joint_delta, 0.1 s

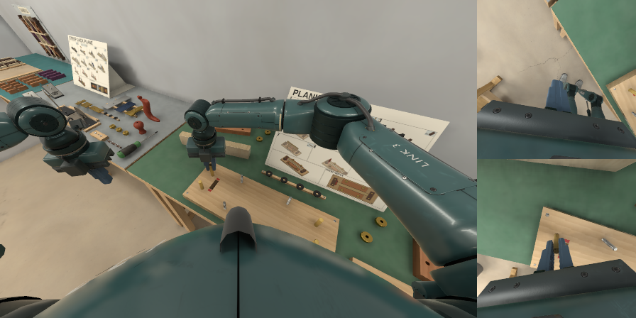R joints 85 -5 -99 69 88 -80 73, 455 96 75, 1 0 -100, 2 -100 0, 10. L joints 67 82 -70 118 85 -89 46, 366 380 131, 0 1 -100, 18 -98 -1, 0. Torso joints 437. Base. Head 0 49. Camera 107 0 512, 66 0 -75, 0 -100 0

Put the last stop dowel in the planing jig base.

R498495484492504515498490 L501499501497501498498500 T499 B500500500
